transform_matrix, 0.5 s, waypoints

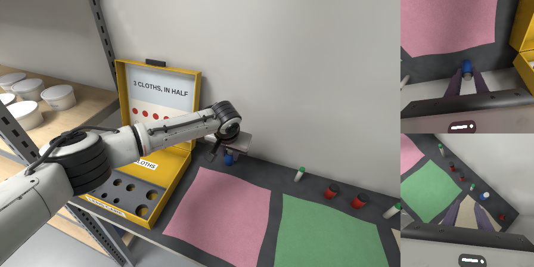R 345 -525 155, 40 12 -91, 28 -96 0, 44. L 621 -76 47, 39 -16 -91, 38 92 0, 32. Base. Head 3 41. Camera 154 4 551, 75 4 -66, 5 -100 0
right matrix: 0.872 0.279 0.402 0.345 0.252 -0.960 0.118 -0.525 0.419 -0.001 -0.908 0.155; gripper: 0.044
left matrix: -0.839 0.382 0.389 0.621 0.346 0.924 -0.162 -0.076 -0.421 -0.002 -0.907 0.047; gripper: 0.032
base: 0.000 0.000 0.000
head: 0.051 0.720

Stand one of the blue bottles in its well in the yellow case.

left matrix: -0.839 0.381 0.389 0.615 0.345 0.924 -0.163 -0.067 -0.422 -0.002 -0.907 0.099; gripper: 0.028
head: 0.050 0.720
